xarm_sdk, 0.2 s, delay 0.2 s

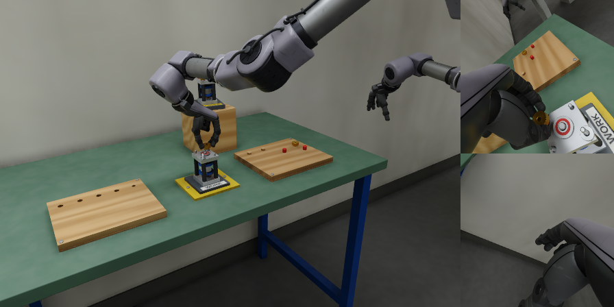R 612 -203 945, 4 -22 -98, 99 -12 7, 96, tips 15 -12 123, 26 105 124, 5 106 125, -16 106 122, -40 102 103. L 456 519 973, 0 0 -100, -31 95 0, 20, tips 15 -29 125, 22 -63 126, 5 -64 125, -12 -43 56, -28 -40 52. Base. Camera -517 721 1365, 88 -25 -40, -28 -96 -3
right.set_servo_cartesian([611.7, -203.4, 945.3, 175.8, 12.1, 82.4])
right.set_gripper_position(850)
right.move_thumb(15.0, -12.1, 123.1)
right.move_index(25.9, 105.4, 124.4)
right.move_middle(5.0, 106.3, 125.3)
right.move_ring(-16.1, 106.2, 121.7)
right.move_little(-39.7, 102.0, 103.2)
left.set_servo_cartesian([455.5, 519.5, 973.4, 180.0, 0.2, -162.1])
left.set_gripper_position(174)
left.move_thumb(14.9, -28.8, 124.8)
left.move_index(21.9, -63.3, 125.7)
left.move_middle(5.0, -63.6, 125.3)
left.move_ring(-11.8, -42.6, 56.0)
left.move_little(-27.6, -39.7, 51.6)
base.move(0.0, 0.0, 0.0)

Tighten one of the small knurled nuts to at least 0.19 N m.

right.set_servo_cartesian([612.0, -203.5, 945.3, 175.8, 12.2, 82.4])
right.move_ring(-16.1, 106.2, 121.8)
left.set_servo_cartesian([456.5, 519.7, 973.2, 179.8, 0.2, -146.0])
left.set_gripper_position(209)
left.move_thumb(15.5, -26.6, 124.3)
left.move_index(22.0, -67.0, 125.7)
left.move_middle(5.0, -66.9, 125.1)
left.move_ring(-11.7, -41.4, 56.0)
left.move_little(-27.2, -39.0, 52.2)
